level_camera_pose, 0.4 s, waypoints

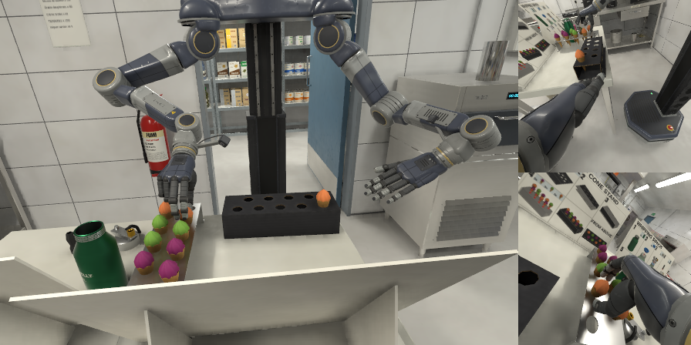R -191 343 573, -1 93 -36, -2 -36 -93, 48, tips 15 15 124, 24 78 126, 6 78 125, -10 40 66, -21 39 60. L 367 377 710, -17 89 43, 95 3 31, 28, tips 55 -104 74, 27 -141 101, 5 -154 102, -17 -145 97, -40 -123 85. Base. Camera 434, -2 40 92, 100 4 0
R452586393499593464498464407048t500500500i500500500m500500500r500500500l500500500 L592594427483589543595503531028t500500500i500500500m500500500r500500500l500500500 B500500500

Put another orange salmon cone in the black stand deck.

R452586393499593464498464407024t500514500i500489500m500491500 Li500497496m500501500
